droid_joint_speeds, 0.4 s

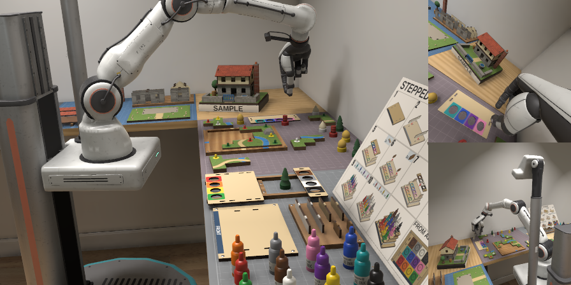R joints -23 39 66 15 82 -111, 626 392 110, 0 0 -100, -14 99 0, 7, tips 21 46 177, 24 86 178, 7 62 106, -14 57 93, -31 56 85. Torso joints 398. Base. Camera 542 -1332 464, -11 95 -30, 99 10 -5

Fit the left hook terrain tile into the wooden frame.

[0.11, 0.33, -0.37, -0.05, 0.12, -0.10, 0.94, 0.000, 0.000, 0.000, 0.003, 0.002, 0.000, -0.003, 0.000, 0.000, 0.000, 0.000, 0.000, 0.000, 0.000, 0.000, 0.000, 0.000, 0.001, 0.000]
